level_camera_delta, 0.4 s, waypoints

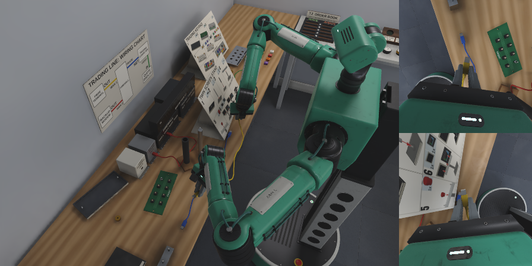R 196 1049 1041, -1 94 34, 100 0 2, 14. L -8 1050 607, -26 94 -20, -63 -1 78, 14. Base. Camera 1192, 0 75 66, 100 1 0

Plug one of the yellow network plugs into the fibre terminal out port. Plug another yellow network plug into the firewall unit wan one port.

R465403459500450501486 L492402520500549501486 B500500500
